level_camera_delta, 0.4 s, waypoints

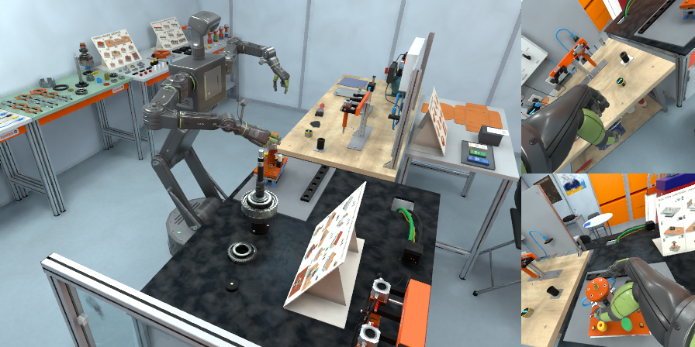R 65 755 1479, 47 58 66, 80 2 -59, 70, tips 15 4 125, 24 89 126, 6 89 125, -10 40 64, -22 40 58. L 141 767 2123, 0 100 0, -81 0 58, 34, tips 15 -13 124, 15 -80 125, 6 -43 74, -10 -40 66, -21 -39 60. Base. Camera 1834, 2 54 84, 100 -3 0

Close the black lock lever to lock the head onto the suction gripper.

R502494483500500500501t500500500i500500500m500500500r500500503l501500501 L500500500500500500501t500500500i501501499m500500500r500500500l500500500 B500500500
